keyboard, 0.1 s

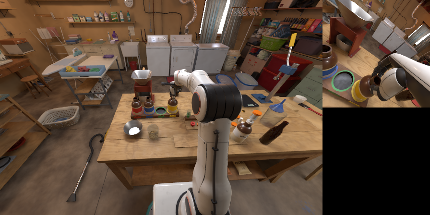R 102 553 758, 1 100 2, -2 -2 100, 29, tips 21 42 176, 34 91 177, 8 94 178, -14 61 80, -31 60 72. Base. Camera 747, 0 66 75, 100 0 0

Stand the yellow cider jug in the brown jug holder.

> f3 x15
